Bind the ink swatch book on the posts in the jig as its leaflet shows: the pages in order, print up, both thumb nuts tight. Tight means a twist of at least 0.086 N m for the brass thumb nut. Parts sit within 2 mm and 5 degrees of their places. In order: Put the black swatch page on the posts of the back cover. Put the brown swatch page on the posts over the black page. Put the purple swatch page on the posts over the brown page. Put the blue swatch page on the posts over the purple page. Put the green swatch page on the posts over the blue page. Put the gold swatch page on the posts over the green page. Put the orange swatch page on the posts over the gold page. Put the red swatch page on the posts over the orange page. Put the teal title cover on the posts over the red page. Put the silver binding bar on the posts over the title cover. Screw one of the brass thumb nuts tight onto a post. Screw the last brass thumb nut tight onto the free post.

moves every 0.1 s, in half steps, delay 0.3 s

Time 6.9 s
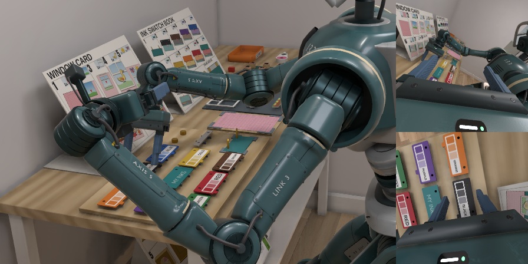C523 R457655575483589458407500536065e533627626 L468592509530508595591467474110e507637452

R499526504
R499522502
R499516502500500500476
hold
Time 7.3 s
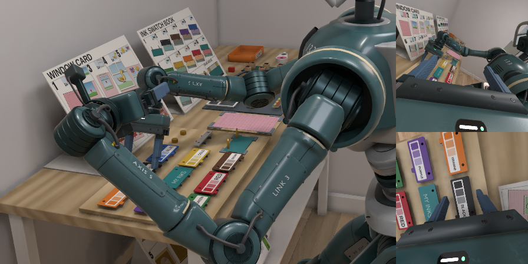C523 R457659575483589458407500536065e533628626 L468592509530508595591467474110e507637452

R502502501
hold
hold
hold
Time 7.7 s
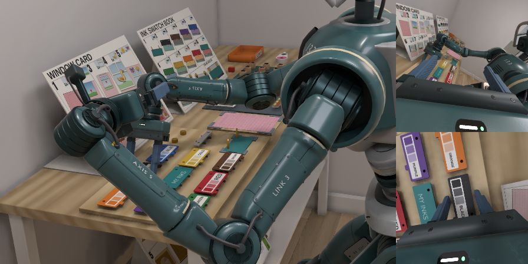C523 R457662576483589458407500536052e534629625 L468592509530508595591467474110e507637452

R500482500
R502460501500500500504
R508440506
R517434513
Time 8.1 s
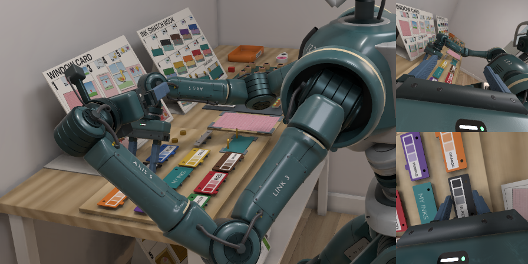C523 R457662576484589458407500536048e534629626 L468592509530508595591467474110e507637452

R544450532
R572476548e545526556
R585492556498500499500e561538562
R587500557
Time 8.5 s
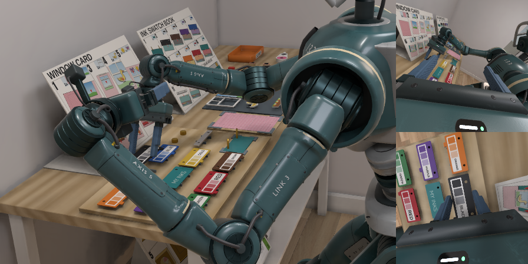C523 R460650578483589458407499536048e533626629 L468592509530508595591467474110e507637452

R586502559
R586502559
R589502559
R587502557
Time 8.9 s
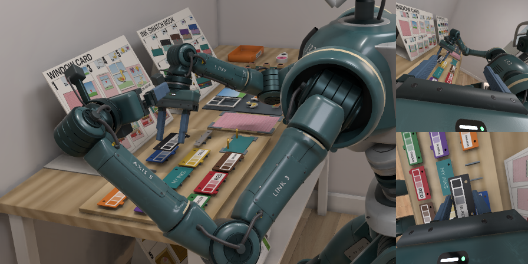C523 R477648590483589458407499537048e545632642 L468592509530508595591467474110e507637452

R587502557e586510546
R587502557
R586504559
R581508555
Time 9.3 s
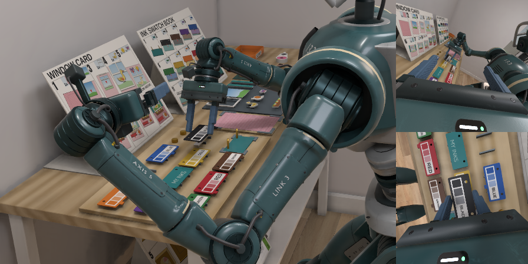C523 R496648603483589458407499537048e562635654 L468592509530508595591467474110e507637452

R568518546
R551528535
R528530519
R509528507
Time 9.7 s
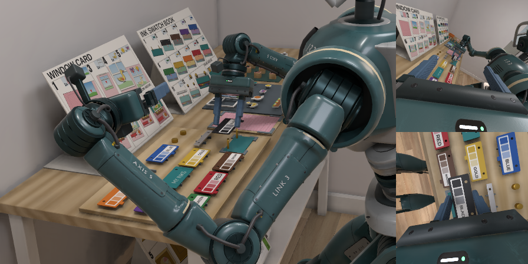C523 R513649614483589458407499537048e582634664 L468592509530508595591467474110e507637452

R502518501
hold
hold
hold
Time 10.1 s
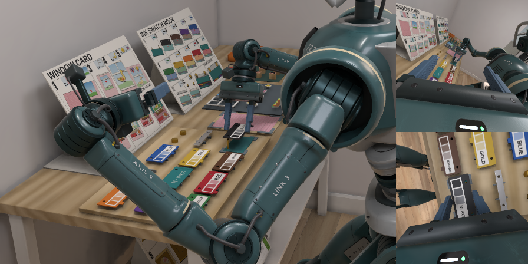C523 R519655618484589458407500536048e593633666 L468592509530508595591467474110e507637452

R500504500
R500510500
R500518500
R500524500
R500526500
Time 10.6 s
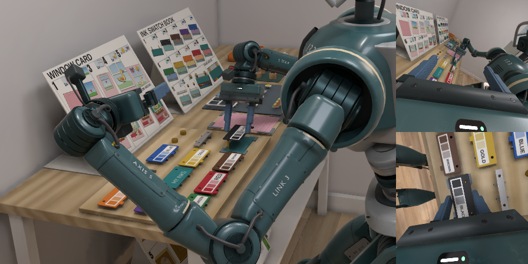C523 R519656618483589458407500536048e593633666 L468592509530508595591467474110e507637452

R500526500
R500520500
R500512500500500500514
R500506500500500500513
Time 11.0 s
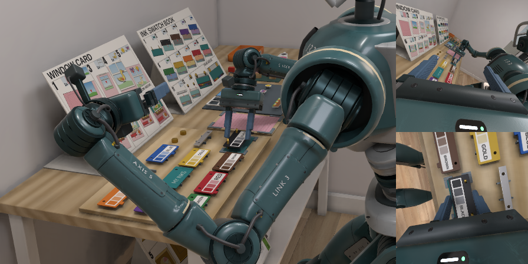C523 R519661618483589458407500536048e595634665 L468592509530508595591467474110e507637452

hold
hold
R500502500
hold
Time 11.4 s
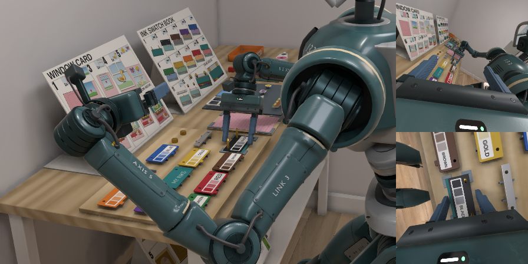C523 R519663618483589458407500536061e596635665 L468592509530508595591467474110e507637452

hold
R500482500e496502499
R500460497
R497440490
R493434477503500500504
R485452445504500498500
R478478414505500496500
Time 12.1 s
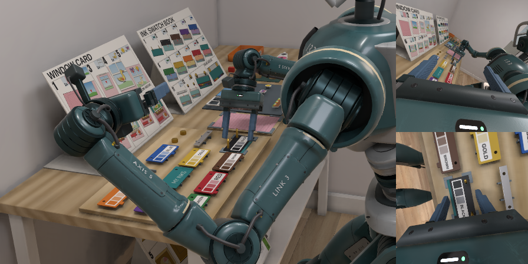C523 R519659618483589458407500536061e595635665 L468592509530508595591467474110e507637452

R473496401507500498500e409514464
R474504404507500498500e415504467
R480514418504500498500e435506467
R485522438503500500500
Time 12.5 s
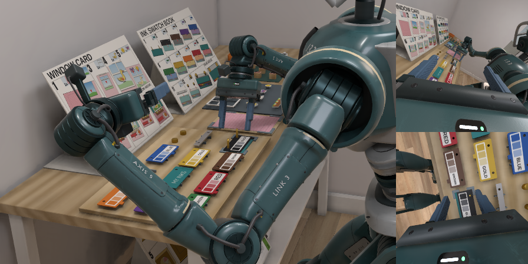C523 R516649607485590460407500536061e581635662 L468592509530508595591467474110e507637452

R491526465
R497526488500500500500
R500516497
hold
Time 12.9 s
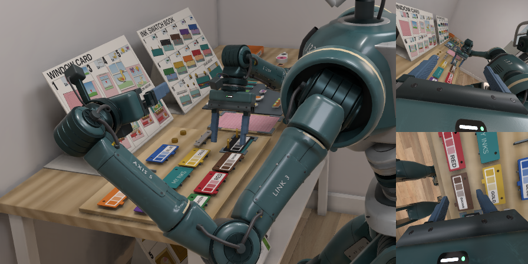C523 R512651590486592463407500536065e566637655 L468592509530508595591467474110e507637452

hold
R500512500
R500522500
R500528500
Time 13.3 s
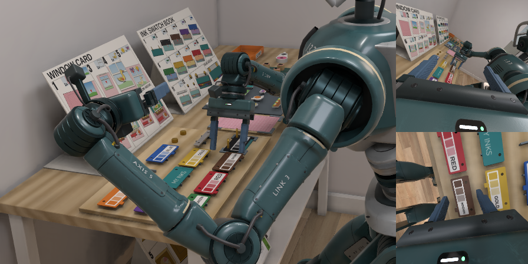C523 R511655587486592464407500536065e566639654 L468592509530508595591467474110e507637452

R500526500
R500522500
R500514500500500500476
R500506503
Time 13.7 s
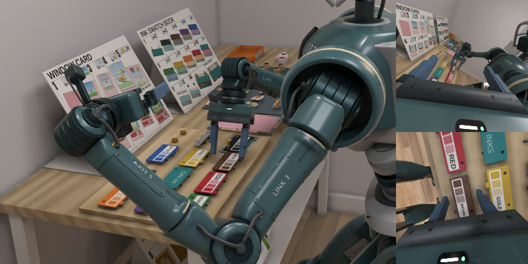C523 R511659587486592464407500536065e568640654 L468592509530508595591467474110e507637452

hold
hold
hold
hold
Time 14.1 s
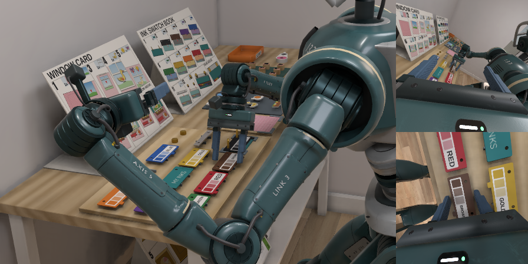C523 R511662587486592464407500536055e570641654 L468592509530508595591467474110e507637452

hold
R501500498500500500504
hold
hold
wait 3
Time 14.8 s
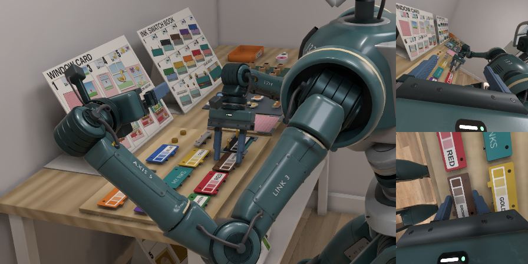C523 R511663588486592464407500536048e570641654 L468592509530508595591467474110e507637452

R500482500
R500462503
R503444512
R506440528
R514458557
R522482583e557478541
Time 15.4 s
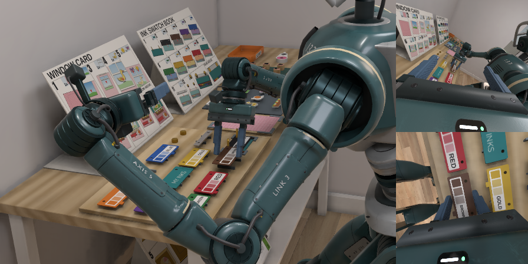C523 R511657588486592464407500536048e568639654 L468592509530508595591467474110e507637452

R525496595
R524504592
R520512579
R516518561
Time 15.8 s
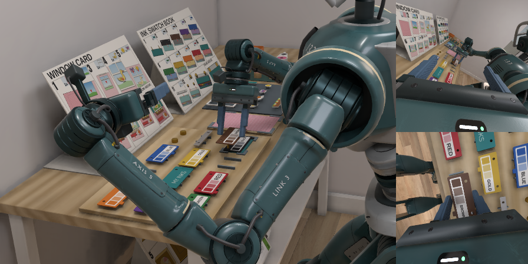C523 R515650602486592464407500536048e573634661 L468592509530508595591467474110e507637452

R510522536
R505522516
R501516506
hold
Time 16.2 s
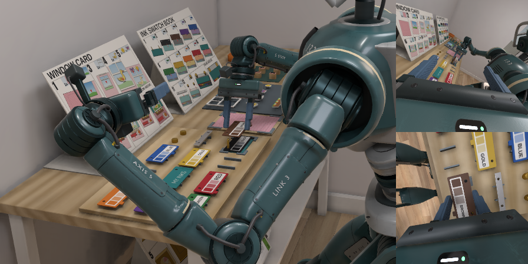C523 R519652617486592464407500536048e588629668 L468592509530508595591467474110e507637452

hold
hold
R498504499
R500510500
R500518500
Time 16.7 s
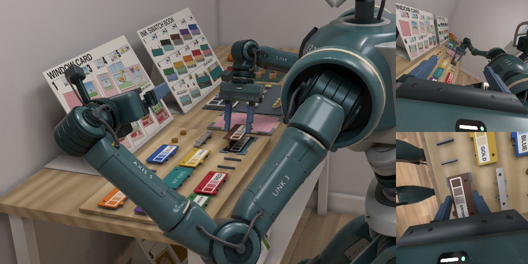C523 R519655618486592464407500536048e591629668 L468592509530508595591467474110e507637452

R500522500
R500524500
R500522500
R500518500
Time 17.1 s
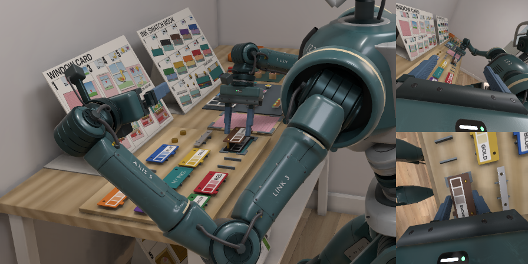C523 R519658618486592464407500536048e591630668 L468592509530508595591467474110e507637452

R500512500500500500515
R500506500500500500513
R500504500
hold
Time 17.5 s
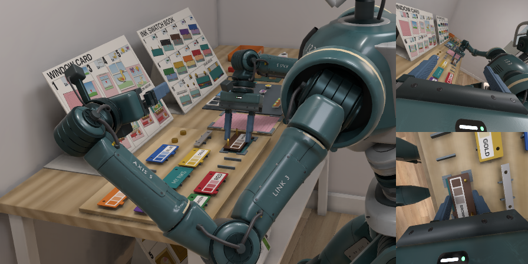C523 R519662618486592464407500536048e593631667 L468592509530508595591467474110e507637452

hold
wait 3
R500478500
R498454499
R495434491
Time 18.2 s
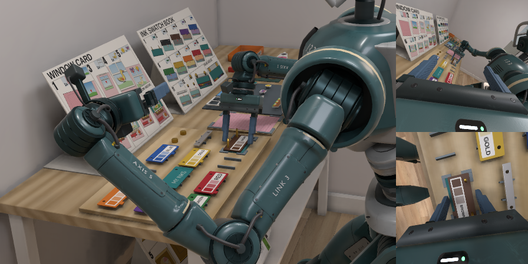C523 R519663618486592464407500536061e593631667 L468592509530508595591467474110e507637452

R486426476500500500504
R465446447
R447474421497500500500
R438492407
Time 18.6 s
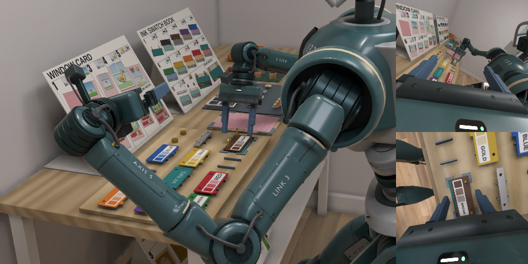C523 R518654617486592464407500536061e590629668 L468592509530508595591467474110e507637452

R438498404496500502500e404524441
R438500404
R437500405
R437500405498500503500
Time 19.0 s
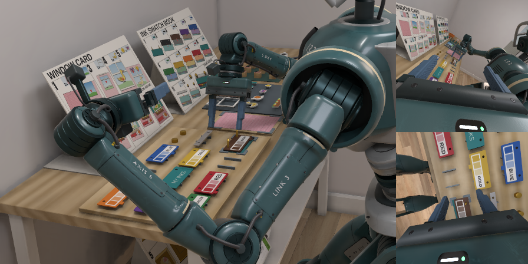C523 R509647602486592463407500536065e570632661 L468592509530508595591467474110e507637452

R438500404
R440500405
R437500405496502502500e439492422
R437500405e446492420
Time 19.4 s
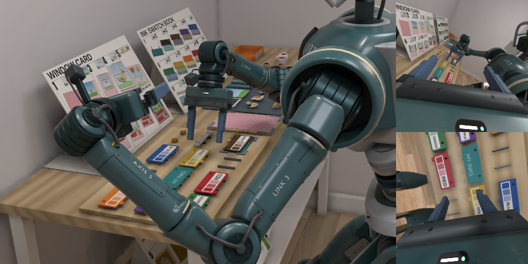C523 R495647582485591461407500536065e551633647 L468592509530508595591467474110e507637452

R437502405496500502500e449484420
R437502408498500503500e454478419
R440508411498500503500e461478419
R449522425
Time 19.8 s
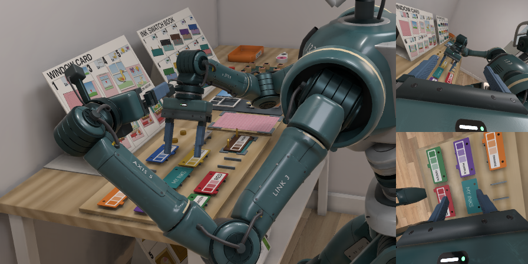C523 R482647561485590460407501537065e538631631 L468592509530508595591467474110e507637452

R462536445
R478538470
R492534491
R499522502
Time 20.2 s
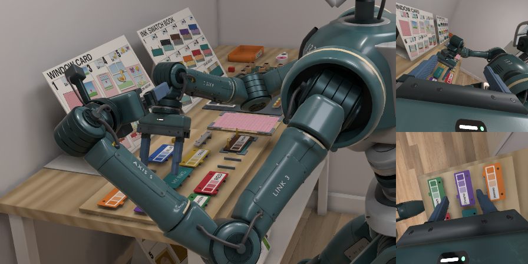C523 R471648544484590459407501536065e529626614 L468592509530508595591467474110e507637452

hold
hold
hold
hold
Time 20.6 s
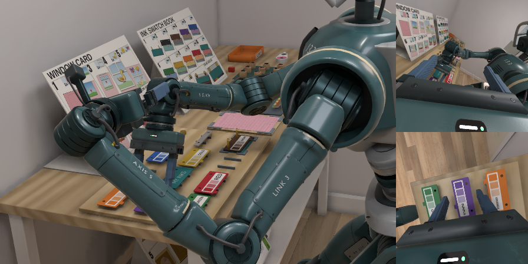C523 R467655539484590458407500536065e529628610 L468592509530508595591467474110e507637452

hold
R499500502
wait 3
R500512500
R500522500
R503528500
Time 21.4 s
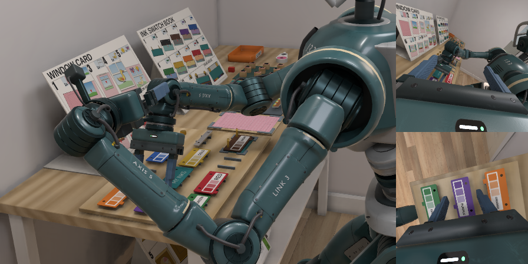C523 R467655539484589458407500536065e529628610 L468592509530508595591467474110e507637452

R501526498497500500500
R500520500
R499514502500500500476
R500508500
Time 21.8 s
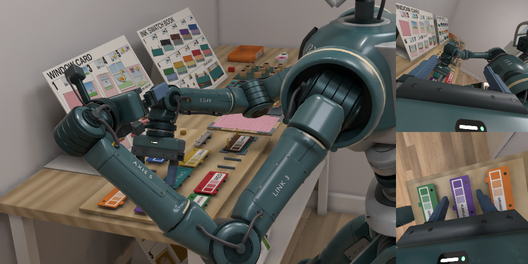C523 R467660539484589458407500536065e530629610 L468592509530508595591467474110e507637452

R502504501
R502500501
hold
hold
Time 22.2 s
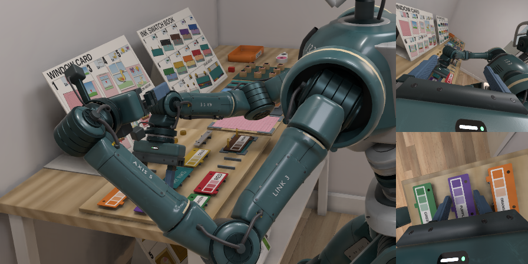C523 R467662539484589458407500536049e531631611 L468592509530508595591467474110e507637452

hold
R500500500500500500504
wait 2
R500480500
R500456503
R507434511e491480508
R516426525e495484519
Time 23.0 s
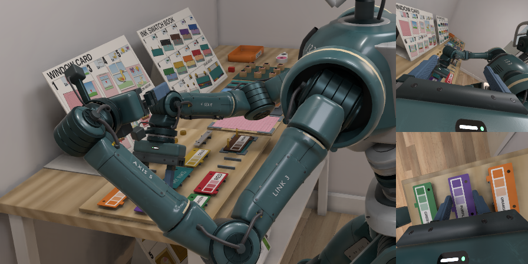C523 R467662539484589458407500536048e531631611 L468592509530508595591467474110e507637452

R534448551
R551478578
R560496592
R562500596
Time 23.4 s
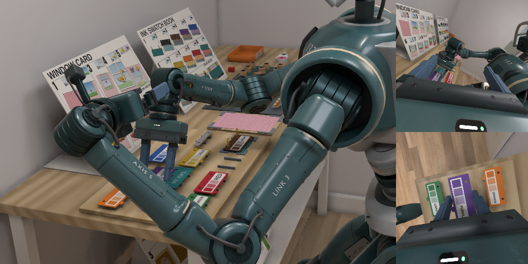C523 R470648543483589458407500536048e529627613 L468592509530508595591467474110e507637452

R563502595
R563504595e564522575
R562502593e569518571
R560502595e573512572
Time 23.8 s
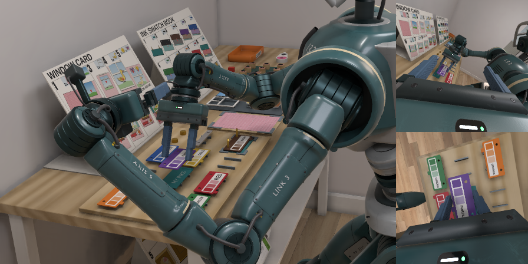C523 R482647562483589458407499537048e538632630 L468592509530508595591467474110e507637452

R563502595e577504570
R563502595e585500566
R562502593
R562502593 L500500500
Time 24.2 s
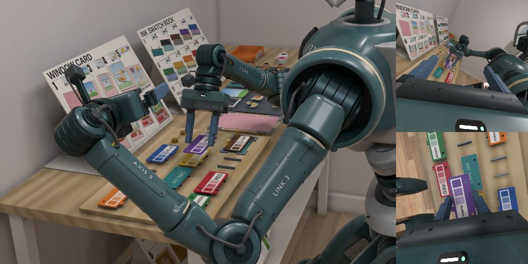C523 R495647583483589458407499537048e552635646 L468592509530508595591467474110e507637452

R562504593
R560508592
R551520578
R539530558
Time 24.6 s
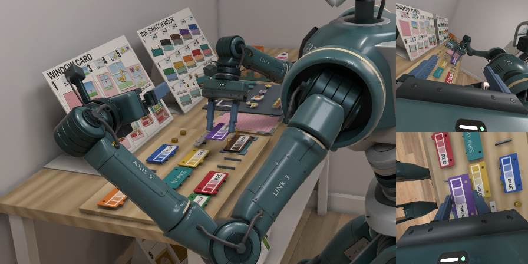C523 R509647603483589458407499536048e571634660 L468592509530508595591467474110e507637452

R521534532
R507532513
R500520503
hold
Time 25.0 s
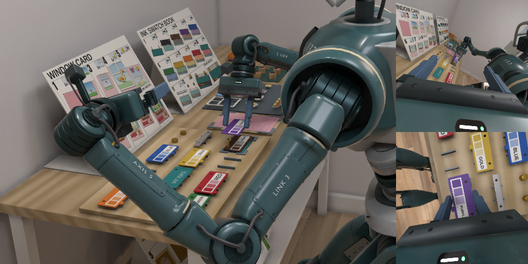C523 R518652617483589458407500536048e591629668 L468592509530508595591467474110e507637452

hold
hold
hold
R500504500
R500510500
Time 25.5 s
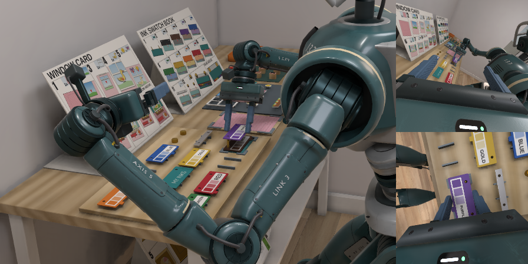C523 R519655618483589458407500536048e594629668 L468592509530508595591467474110e507637452

R500516500
R500520500
R500522500
R500522500
R500516500
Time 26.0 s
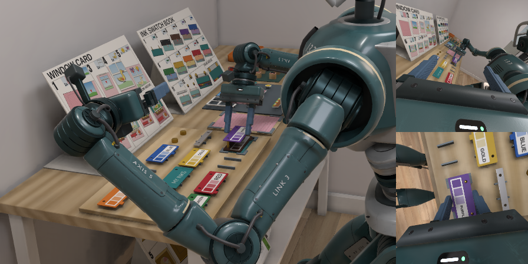C523 R519657618483589458407500536048e595630668 L468592509530508595591467474110e507637452

R500512500500500500514
R500508500500500500513
hold
hold
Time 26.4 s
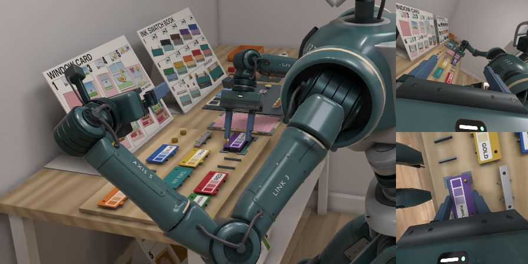C523 R519661618483589458407500536048e596631667 L468592509530508595591467474110e507637452

hold
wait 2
R500482500
R498462499e489498501
R491444498
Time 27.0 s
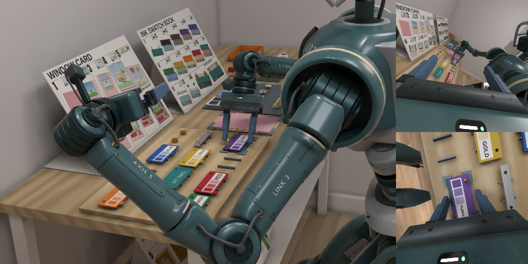C523 R519662618483589458407500536061e596631667 L468592509530508595591467474110e507637452

R476438494500500500511
R445452485
R419476477
R405492472501500498500
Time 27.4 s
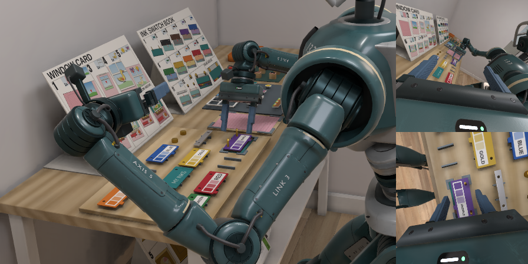C523 R517653618483589458407500536062e593630667 L468591509530508595591467474110e507637452

R402498472
R402500472
R402502472
R404504474
